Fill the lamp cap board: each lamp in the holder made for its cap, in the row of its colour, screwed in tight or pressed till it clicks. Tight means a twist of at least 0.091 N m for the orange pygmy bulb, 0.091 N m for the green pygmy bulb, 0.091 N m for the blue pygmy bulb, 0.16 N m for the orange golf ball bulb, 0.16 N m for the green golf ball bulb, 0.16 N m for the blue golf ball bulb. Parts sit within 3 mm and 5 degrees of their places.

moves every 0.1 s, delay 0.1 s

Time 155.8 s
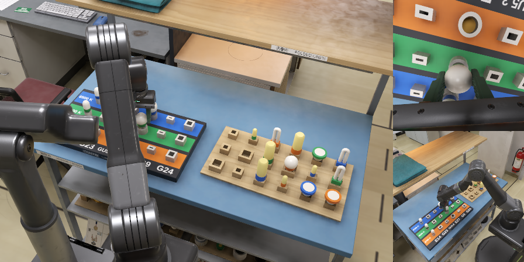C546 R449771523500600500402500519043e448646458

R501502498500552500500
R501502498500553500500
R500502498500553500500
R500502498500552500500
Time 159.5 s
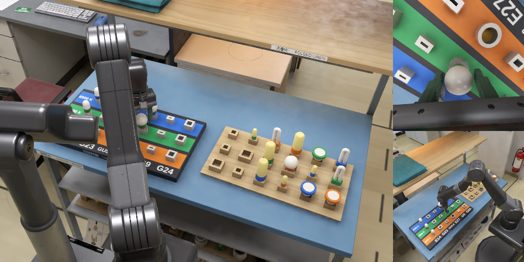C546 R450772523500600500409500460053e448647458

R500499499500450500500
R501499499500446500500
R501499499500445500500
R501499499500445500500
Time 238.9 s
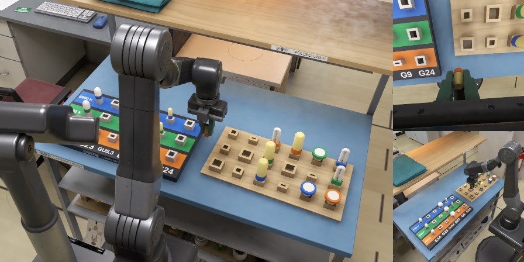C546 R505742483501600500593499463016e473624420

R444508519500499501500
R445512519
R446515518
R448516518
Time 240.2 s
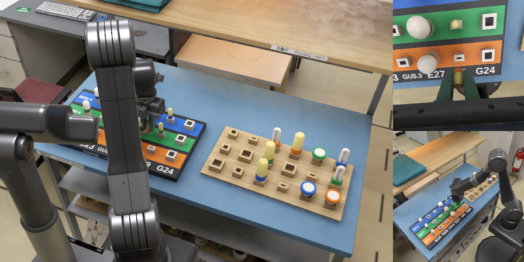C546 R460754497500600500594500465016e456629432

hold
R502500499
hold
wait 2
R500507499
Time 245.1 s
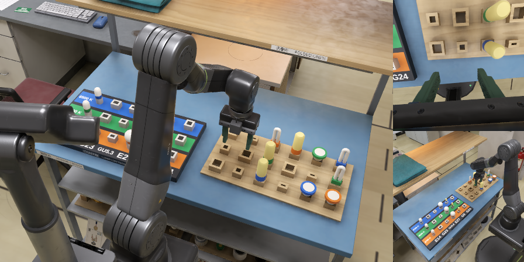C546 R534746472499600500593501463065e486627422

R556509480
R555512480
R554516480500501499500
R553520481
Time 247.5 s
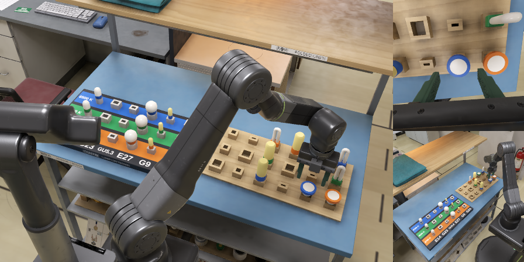C546 R590764454500600500592500461065e524646428

R499516499
R499520499
R498520500
R499517500
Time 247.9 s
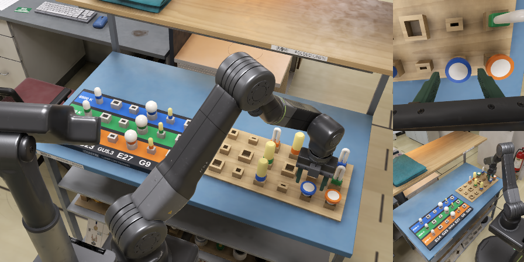C546 R590772454500600500592500461065e527650431

R499512500
R499506499500500500460
R498502499500500500460
R499500499500500500460
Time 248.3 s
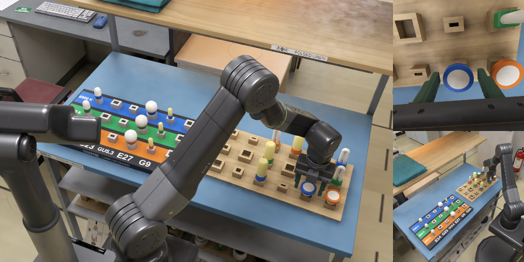C546 R590777454500600500592500461065e529652432

hold
hold
R498499500500500500460
R498497500500500500490
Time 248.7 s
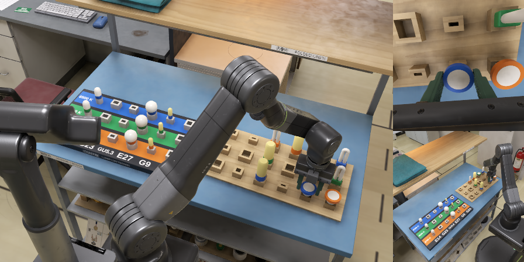C546 R590777454500600500592500461049e529652432

R499488500500500499490
R499476499500500499490
R497464500
R494456503
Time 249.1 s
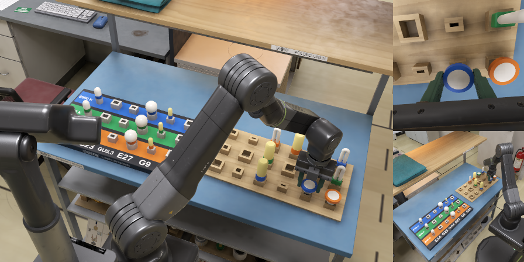C546 R590772454500600500592500461049e527649430

R480455512
R464459523
R453469530500499500500
R449479532
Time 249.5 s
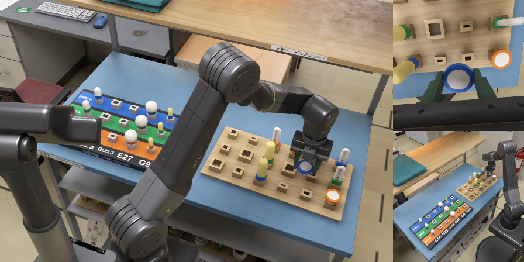C546 R579752461501600500592499461049e510637427

R447487533
R446492534
R445496535
R445498535500499501500
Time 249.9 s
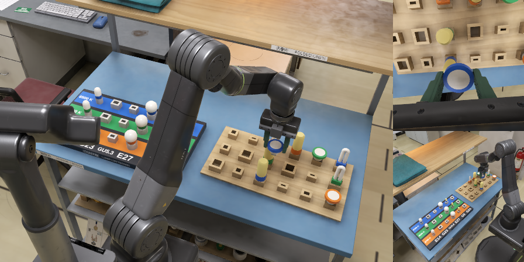C546 R555747476501600500592499462049e496632430

R445499535
R445499535
R445499535
R445499535
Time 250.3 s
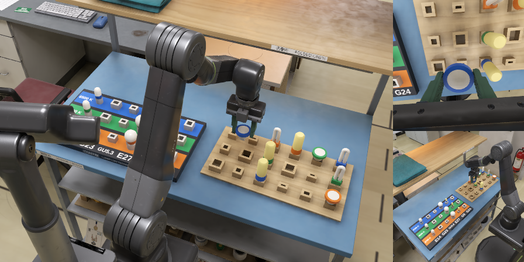C546 R534747489500600499593499463049e487631433

R446500535
R446500535501499501500
R446500535
R445499535
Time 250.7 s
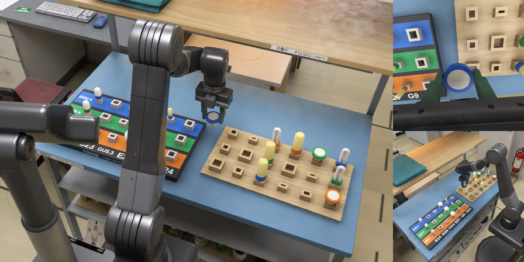C546 R510747504500600499593500463049e477632438

R445500535
R446500535
R447500535
R447501535500499500500
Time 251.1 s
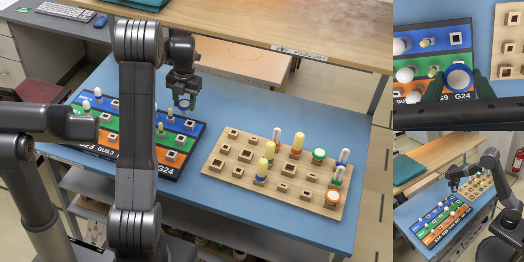C546 R483747521500600500593500463049e464637447

R446503535
R446504534
R447505534
R449506534
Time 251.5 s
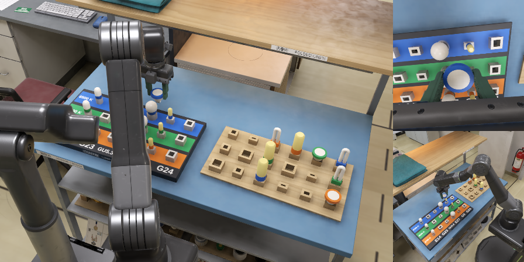C546 R462748534501600499593499464049e455643455

R456507529501499501500
R465506522
R477503514
R487502507
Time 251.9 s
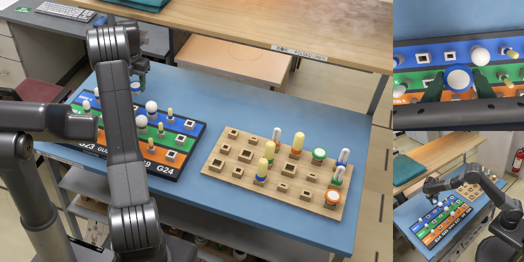C546 R440752548500600500594500465049e444654464

R495500503
hold
hold
hold
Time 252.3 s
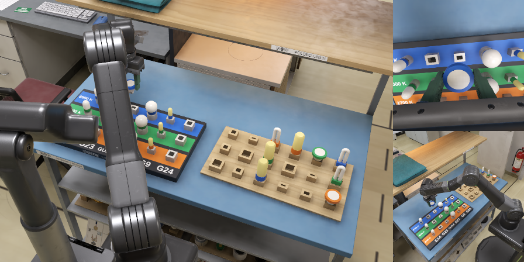C546 R438752549500600500594500465049e444655465

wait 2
R502499498
hold
R502499498
hold
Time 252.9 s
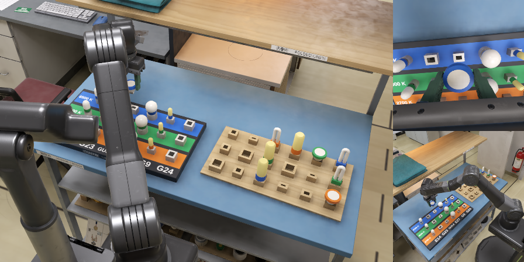C546 R438752549500600500594500465049e444654465

hold
R500507499
R500516499
R501524498
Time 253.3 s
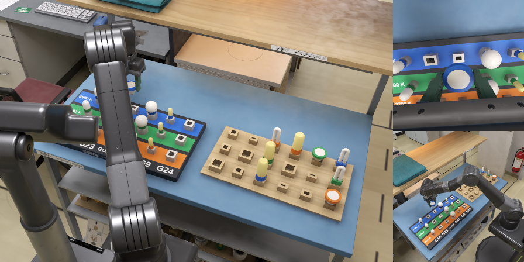C546 R439755549500600500594500465049e444655465

R501527498
R501525499
R500520499
R500513499
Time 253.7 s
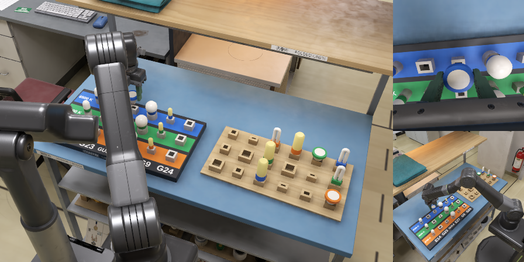C546 R439767549500600500594500465049e443660469

R501509498
R501507499
R501506499
R500506499
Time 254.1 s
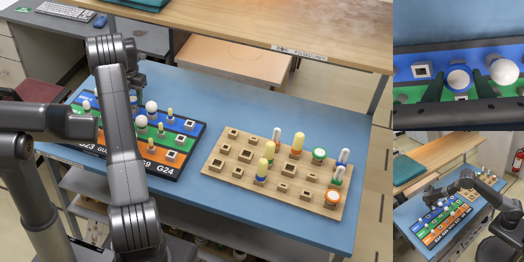C546 R439771549500600500594500465049e442662471

R500508499
R500511499
R501511499
R501505498
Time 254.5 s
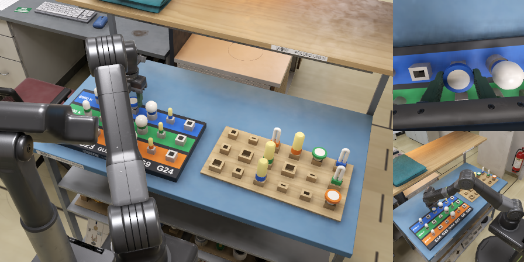C546 R439773549500600500594500465049e442663472

R501498499
R501496499
hold
hold
R501496499500500499515
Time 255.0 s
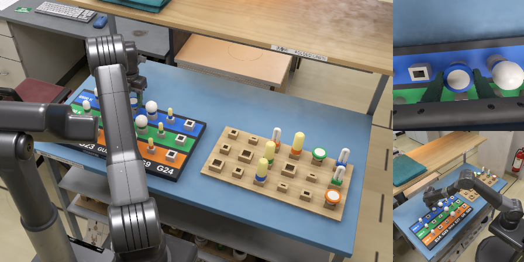C546 R439773549500600500594500465049e442663471

hold
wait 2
R500497498
R500500498
R500495498
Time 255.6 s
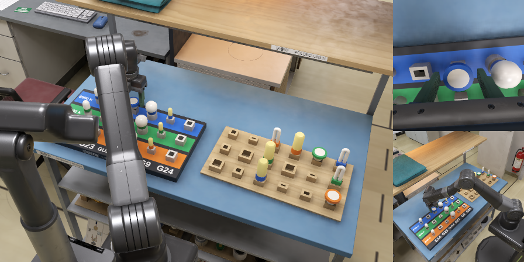C546 R439772549500600500594500465064e442663471

R501484499
R504471498
R509462496
R521460491
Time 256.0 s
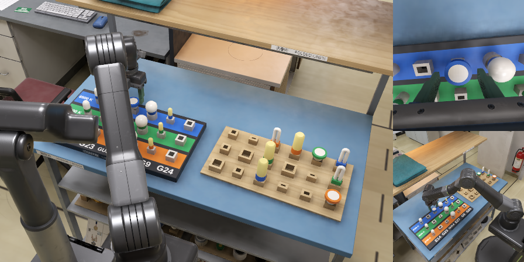C546 R440764549500600500594500465064e444657467

R538465485
R551474480
R556483478500501500500
R557491478
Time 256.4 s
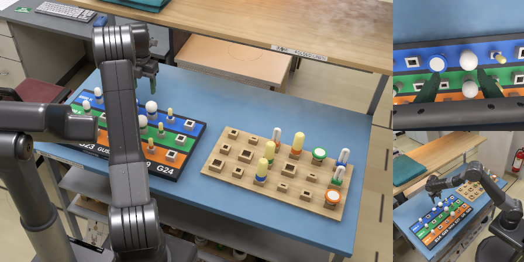C546 R457751542500600500594500465064e455647460

R558496478
R559498477
R559499477
R559499478500501500500
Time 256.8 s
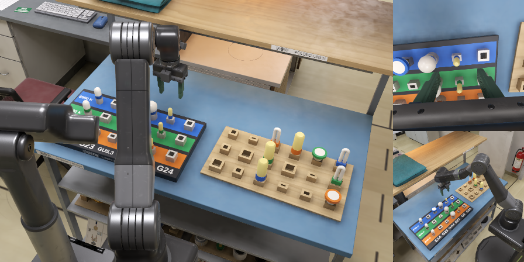C546 R480749535500600500593500464064e464643456

R559500478
R559499477
R559499477
R558499478
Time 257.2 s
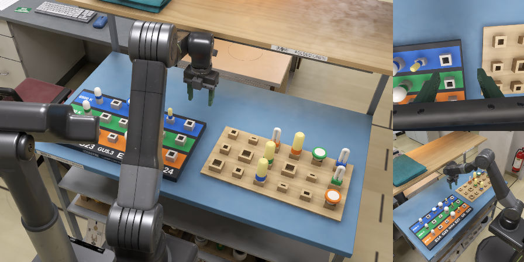C546 R506749526499600500593501463064e476642453

R558499478
R558499478500501499500
R559499478502501499500
R559500478503500498500
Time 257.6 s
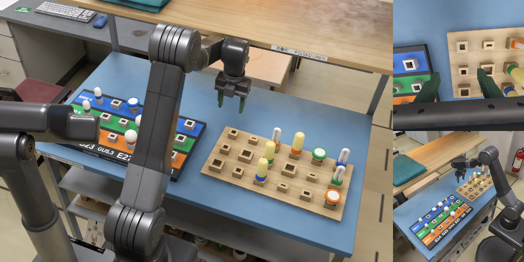C546 R532749517500600500593500463064e489642450

R559500479504500498500
R558500479504501498500
R558501479504501498500
R557503479503500498500
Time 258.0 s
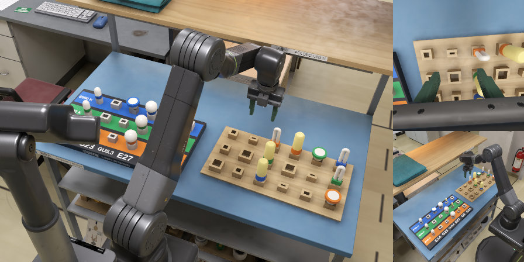C546 R562749507502600507593501462064e505646446

R558505479503500498500
R558507479504501498500
R557509479503501498500
R551509480503501498500
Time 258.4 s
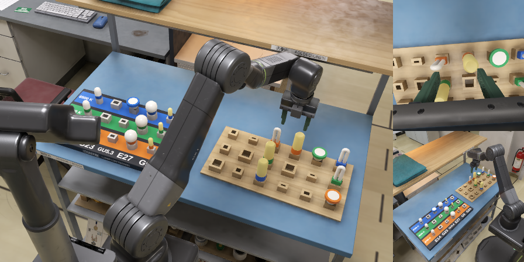C546 R588752499504599512592501462064e520653444

R542509484
R530507488502500499500
R518504493501500499500
R509501496
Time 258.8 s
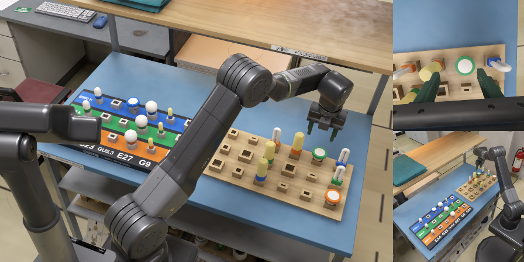C546 R604756494504599515592502461064e528659442

hold
hold
hold
hold
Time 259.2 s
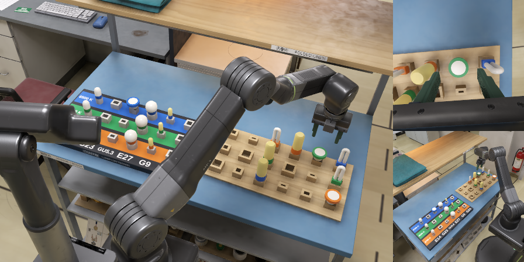C546 R606757493505599515592501461064e529660442

hold
R497499500
hold
R497498500
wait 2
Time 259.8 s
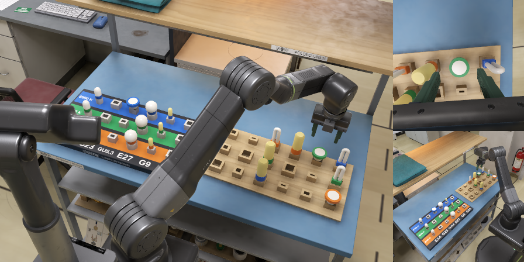C546 R606757493505599515592501461064e529660442

R499511499497500501500
R498522498494500502500
R498526498493500503500
R498524498493500503500
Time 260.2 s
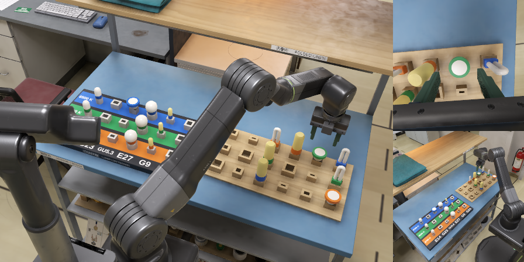C546 R606762493504599510592501461064e530664445

R498522497494500502500
R499518498495500501500
R499517498497500501500
R499517499
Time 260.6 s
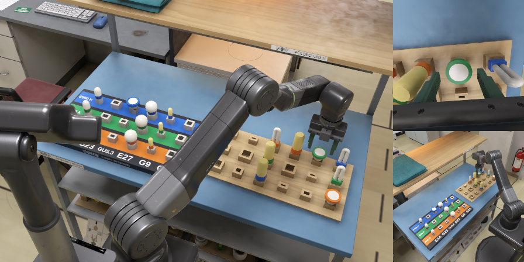C546 R606771492500600501592500461064e534671449

R499511499
R498506499500500500460
R498502500500500500460
R499500500500500499460
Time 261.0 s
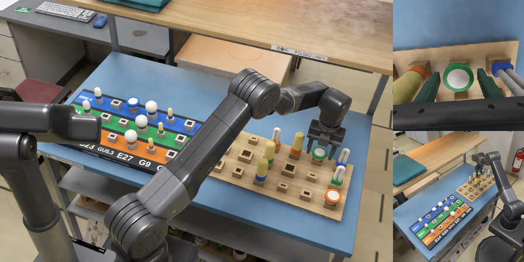C546 R605777492499600500592500461064e535675450

R499498500500500499460
R499496499500500500490
R499488499500500500490
R499479499500500500490
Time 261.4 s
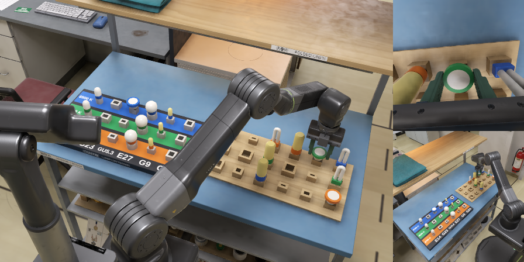C546 R605777492500600500592500461049e535675450

R498477500
R498479501501500500500
R497477502506500498500
R496471502510500496500
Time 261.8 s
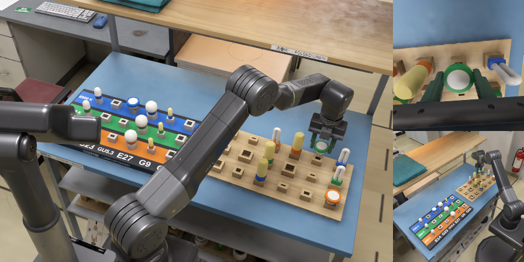C546 R605768492500600500592500461049e533670449

R486459504508500496500
R473451507504500498500
R459455509500499500500
R450465510496499502500
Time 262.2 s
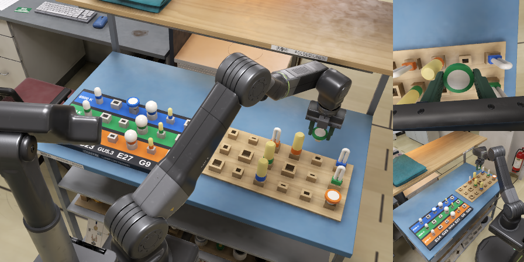C546 R599752494505599511592500461049e524656443

R444478511494500503500
R441487512493500503500
R439494512494500502500
R438497513496499502500
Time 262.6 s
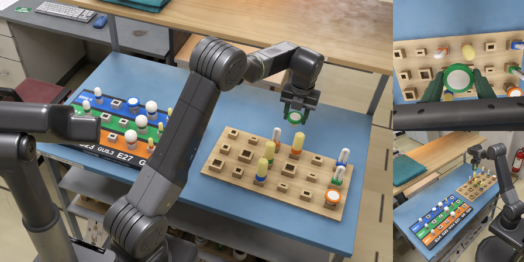C546 R576742499502600504592500462049e510645442

R438499513
R439500513
R439499513
R439499514
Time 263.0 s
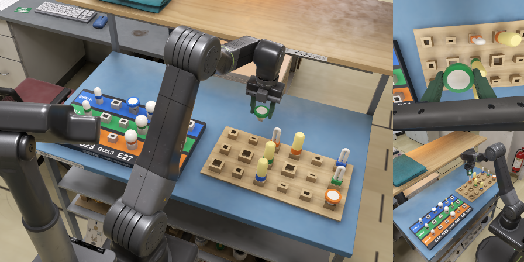C546 R546741505500600500593500463049e492637442

R439499514
R439499514
R439499514500499501500
R440499513
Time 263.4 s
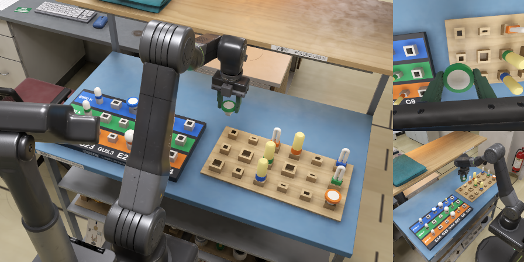C546 R523741510500600500593500463049e482635441

R440499513
R440499514
R440500514
R440500513500499500500
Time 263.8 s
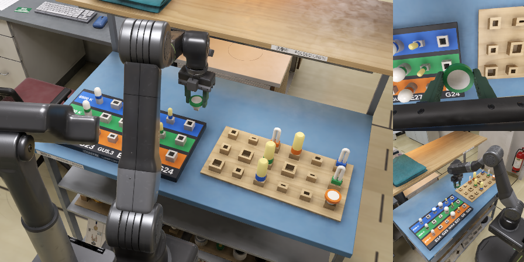C546 R496741516500600500593500463049e471633441

R440502513
R440504513
R441507514
R441509513
